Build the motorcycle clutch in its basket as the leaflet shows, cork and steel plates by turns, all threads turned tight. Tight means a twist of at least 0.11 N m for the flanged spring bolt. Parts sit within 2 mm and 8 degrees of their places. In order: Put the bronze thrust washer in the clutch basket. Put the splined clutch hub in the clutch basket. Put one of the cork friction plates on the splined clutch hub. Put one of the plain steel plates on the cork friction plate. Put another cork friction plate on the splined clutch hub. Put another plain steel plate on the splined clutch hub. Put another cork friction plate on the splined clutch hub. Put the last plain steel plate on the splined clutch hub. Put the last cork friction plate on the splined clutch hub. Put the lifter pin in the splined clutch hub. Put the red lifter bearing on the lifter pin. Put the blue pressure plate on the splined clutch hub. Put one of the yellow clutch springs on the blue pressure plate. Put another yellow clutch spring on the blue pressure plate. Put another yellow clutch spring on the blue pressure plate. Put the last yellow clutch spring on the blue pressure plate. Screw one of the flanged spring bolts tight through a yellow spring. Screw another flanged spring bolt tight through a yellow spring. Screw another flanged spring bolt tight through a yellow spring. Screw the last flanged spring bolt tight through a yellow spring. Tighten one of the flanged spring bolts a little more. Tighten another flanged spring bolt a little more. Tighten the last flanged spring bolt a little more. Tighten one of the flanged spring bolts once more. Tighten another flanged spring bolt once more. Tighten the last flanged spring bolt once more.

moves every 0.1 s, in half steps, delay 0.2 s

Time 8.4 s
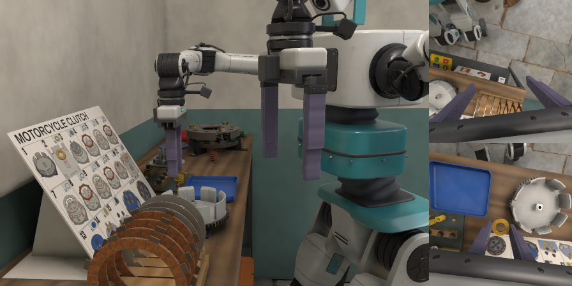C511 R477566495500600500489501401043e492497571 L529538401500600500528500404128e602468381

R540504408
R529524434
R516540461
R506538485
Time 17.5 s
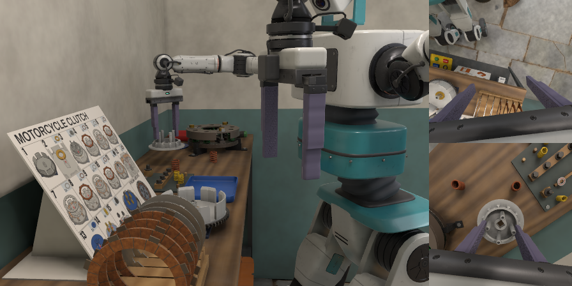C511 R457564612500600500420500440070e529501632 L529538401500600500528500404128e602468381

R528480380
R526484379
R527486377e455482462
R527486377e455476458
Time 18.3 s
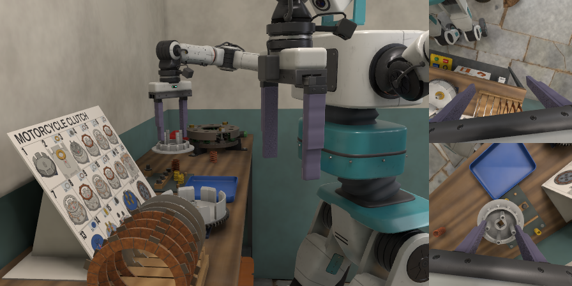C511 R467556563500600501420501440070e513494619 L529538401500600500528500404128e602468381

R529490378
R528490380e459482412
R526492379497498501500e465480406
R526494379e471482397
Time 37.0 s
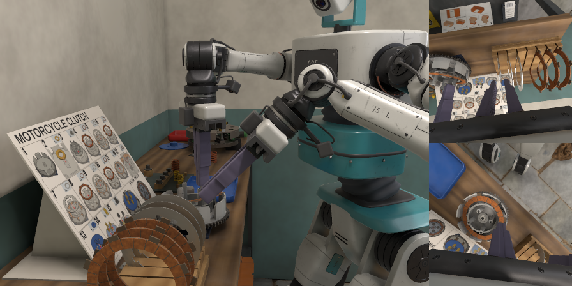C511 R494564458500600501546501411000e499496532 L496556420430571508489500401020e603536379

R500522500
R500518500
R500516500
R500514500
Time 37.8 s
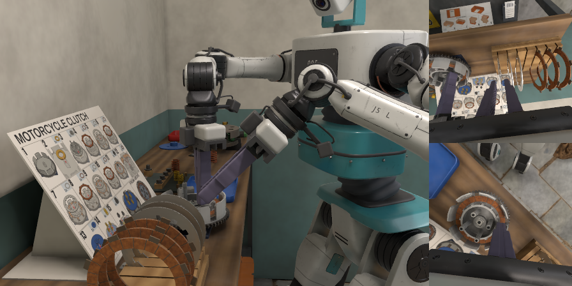C511 R494573458500600500546500411000e499501533 L496556420430571508489500401020e604535379

R500484500
R500468500
R497446503500502500500
R494428510500506500526
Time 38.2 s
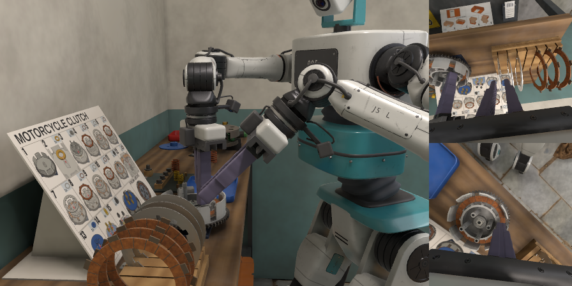C511 R494572458500600500546500411000e499501533 L496556420430571508489500401020e604535379

R479424530500522500500
R465432555500536500500
R452444573500540500500
R443456585501540498500
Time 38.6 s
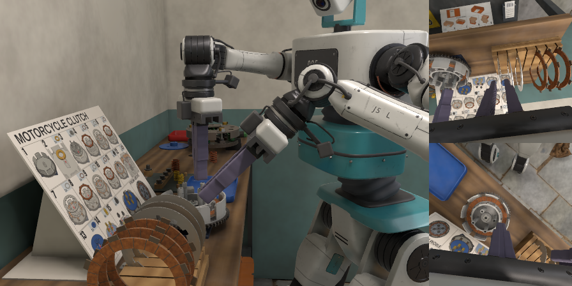C511 R492558461499600500539500408000e498493536 L496556419430571508489500401020e604535379

R446460588501538498500e488474577
R453464587502536501500
R466466577502532501500
R479470563501526498500
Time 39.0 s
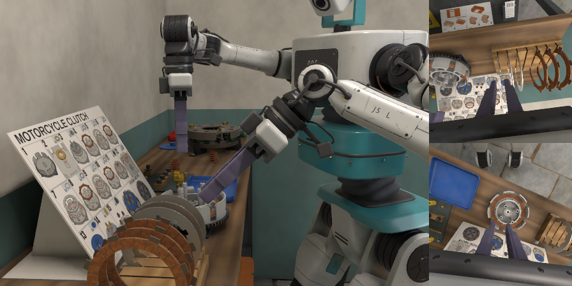C511 R482548477500600499512499401026e494487553 L496556420430571508489500401020e604536379

R491478544501516498500
R497484527
R499492513
hold
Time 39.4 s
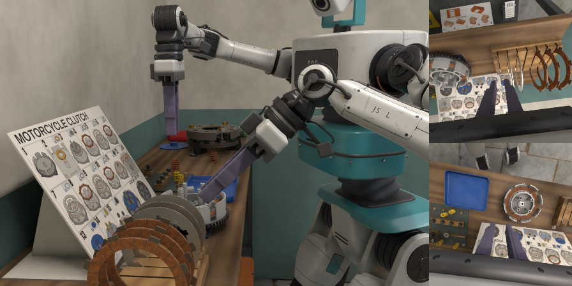C511 R475540494500600500489500401026e494484566 L496555420430571508489500401020e604536379

hold
hold
L490508498502502501500
L482516497
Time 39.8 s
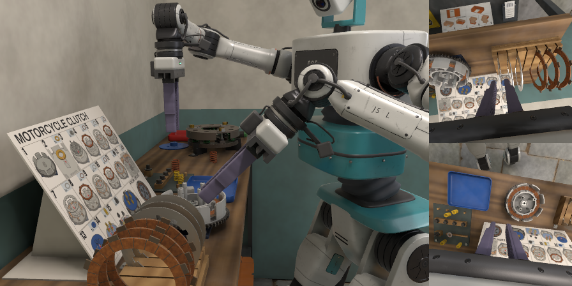C511 R475539495500600500489500401026e494484567 L496556420430571508489500401020e603536379

L477522499503502499500
L476522501503502499500
L480518501
L487514501
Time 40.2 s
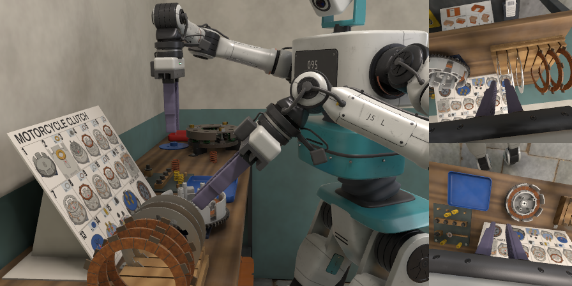C511 R475539495500600500489500401026e494484567 L493559419430571510488502401020e602538380

L493508501
L497502501
hold
L500500500500500500480
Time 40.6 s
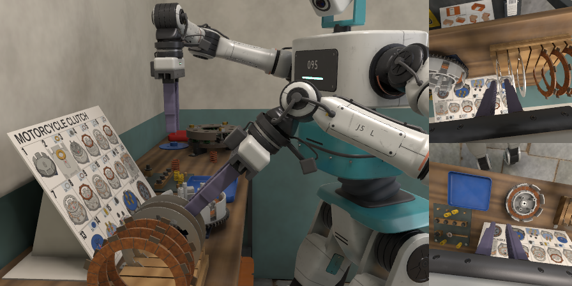C511 R475539495500600500489500401026e494484567 L489562420430571511487502401020e599541381

hold
hold
hold
hold
hold
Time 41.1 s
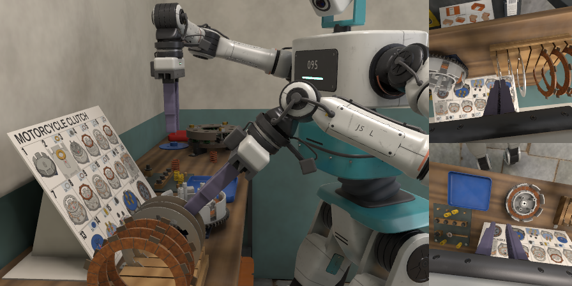C511 R475539495500600500489500401026e494484567 L489562420430571511487502401002e599541381

L500484500
L500466500
L500440500
L499424502504500502500
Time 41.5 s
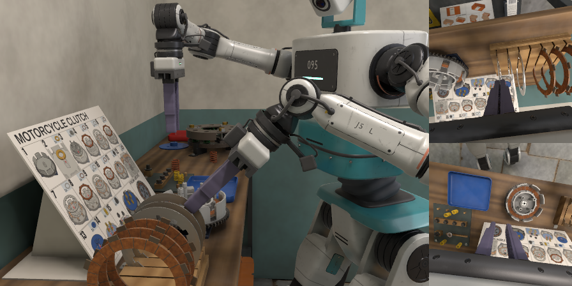C511 R475539495500600500489500401026e494484567 L489561420430571511487502401002e599540381

L501430509516498498500
L502446520531496493500
L506464539551496491500
L508480555565494488500
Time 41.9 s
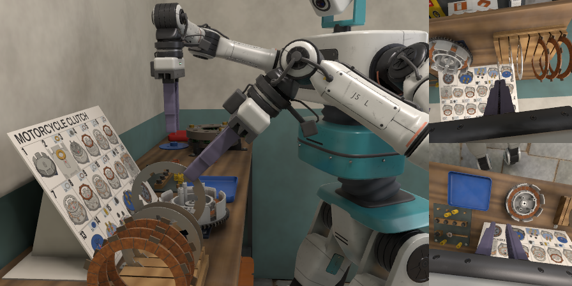C511 R475539495500600500489500401026e494484567 L490545421432571516489511401002e593537380

L510494569566492486500
L511504583564494487500
L514512588564494487500
L514518586564494487500
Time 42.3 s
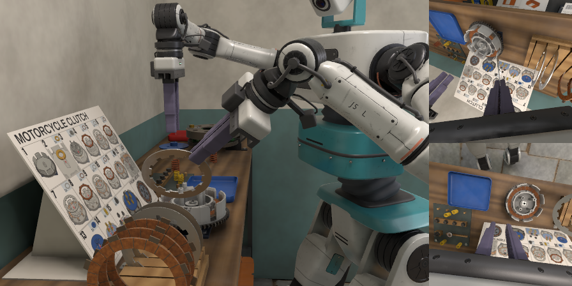C511 R475539495500600500489500401026e494484567 L491541434437563545497556417002e592541382

L514528581566494486500
L513538574568494487500e548580572
L509548556558494489500e551572575
L508550538543494490500e543552563
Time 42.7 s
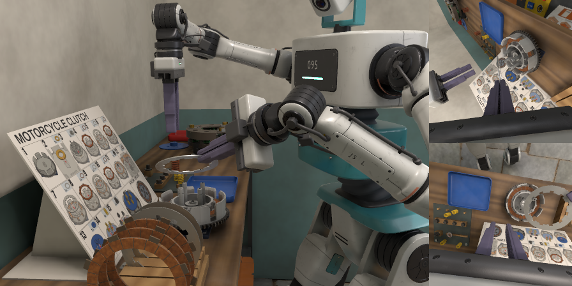C511 R475539495500600500489500401026e494484567 L495547453440540569508589455002e598555391

L504542521525498493500
L503530508
L501516503500500500500
hold
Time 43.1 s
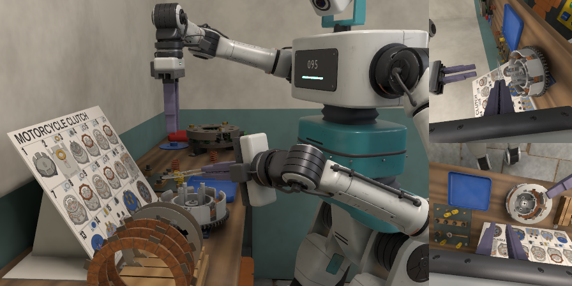C511 R475539495500600500489500401026e494484567 L496556461439523576514597482002e607567405

hold
hold
hold
L499514497502500501500
L500530496
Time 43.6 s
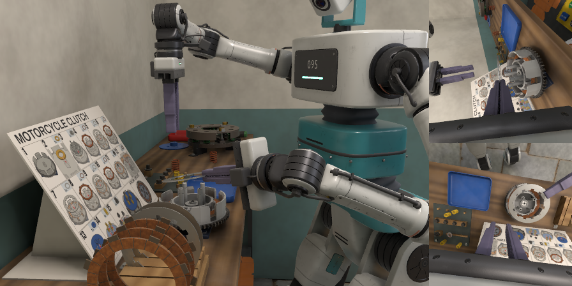C511 R475539495500600500489500401026e494484567 L496558461439523576514597482002e608568406

L500542496501500503500
L501544498
L500536500
L500524500501500498512
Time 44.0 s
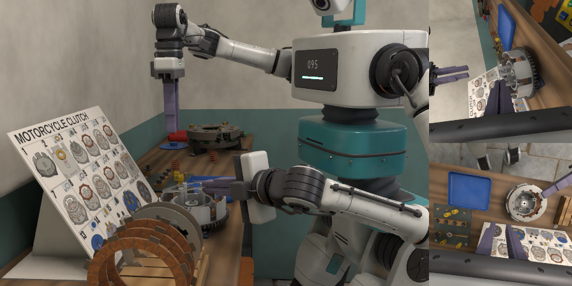C511 R475539495500600500489500401026e494484567 L496565460439522576513598483002e609569408

L500512500
hold
hold
hold
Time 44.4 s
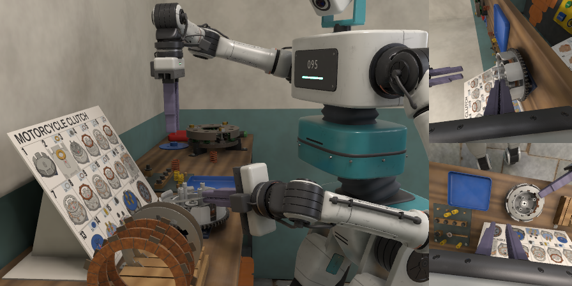C511 R475539495500600500489500401026e494484567 L496570460439522576514598483002e610570410

hold
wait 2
L509496489
L520492473
L533488457497500503500
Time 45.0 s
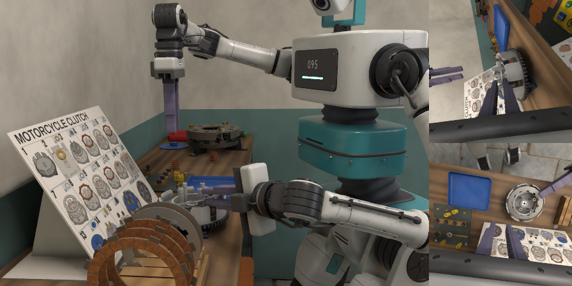C511 R475539495500600500489500401026e494484567 L496569460439522576514598483014e610570410

L540484441490500504506
L533480425469498511500
L521478411449496520500
L511476401439496522500
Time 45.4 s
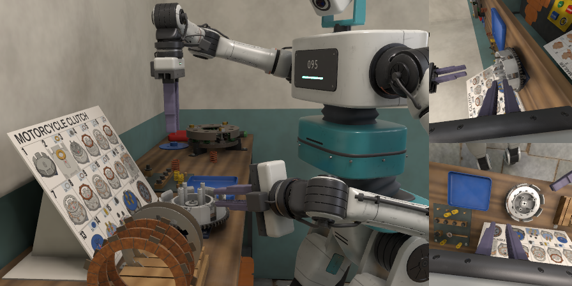C511 R475539495500600500489500401026e494484567 L503566448438525574511596476014e617567406

L503474393438496524500
L497476391443496522500
L494476394447496519500
L490476392446496521500
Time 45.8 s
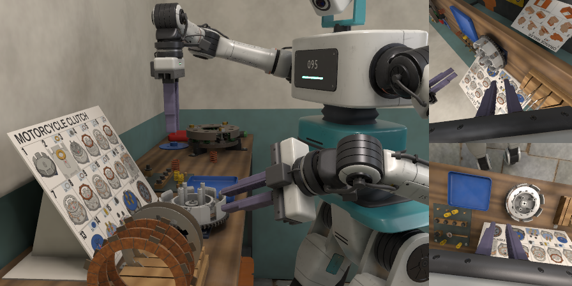C511 R475539495500600500489500401026e494484567 L505561426430544556497577436020e623557397

L487478391443496522500
L482482397439494522500
L475486409436494523500
L468496431443496522500
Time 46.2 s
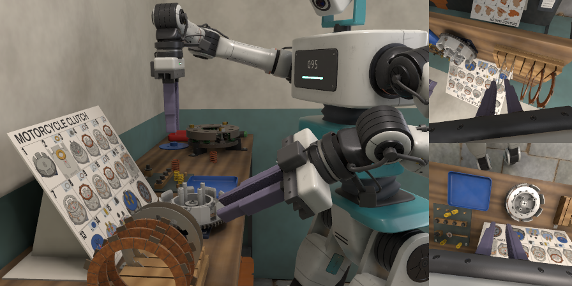C511 R475539495500600500489500401026e494484567 L503555401420551533489541410020e625551392

L465504453456496518500
L468510478474498511500
L476510495
L487506499
